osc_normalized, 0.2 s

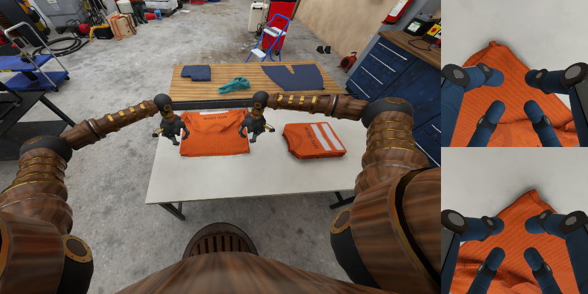R 678 -243 128, 6 0 -100, 0 100 0, 45, tips 0 -32 179, 32 0 178, 0 33 179, -33 0 179. L 697 207 127, 6 0 -100, 0 100 0, 45, tips 0 32 179, 32 0 179, 0 -32 179, -32 0 179. Base. Head -5 55. Camera 110 -7 846, 57 -5 -82, -9 -100 0

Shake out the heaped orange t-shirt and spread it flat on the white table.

[-0.096, 0.016, -0.057, 0.002, 0.024, -0.001, 0.54, 0.000, 0.000, 0.000, 0.000, 0.000, 0.000, 0.000, 0.000, 0.000, 0.000, 0.000, 0.000, -0.086, -0.007, -0.054, 0.005, 0.023, 0.001, 0.54, 0.000, 0.000, 0.000, 0.000, 0.000, 0.000, 0.000, 0.000, 0.000, 0.000, 0.000, 0.000, 0.000, 0.000, 0.000, 0.000, 0.000]
